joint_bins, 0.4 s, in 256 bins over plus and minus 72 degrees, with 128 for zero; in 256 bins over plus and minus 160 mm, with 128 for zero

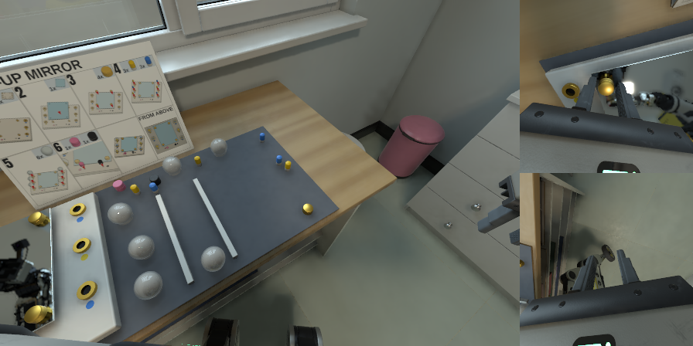R joints 98 94 -104 126 85 -85 55, 301 -384 155, 0 0 -100, -38 -92 0, 36. L joints 107 110 -123 82 -94 73 163, 209 644 65, 0 0 -100, 15 -99 0, 34. Torso joints 403. Base. Head 5 52. Camera 115 6 509, 61 5 -79, 8 -100 0

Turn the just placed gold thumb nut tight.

128 128 128 128 128 128 128 83 128 128 128 128 128 128 129 0 128 128 128 128 128 128
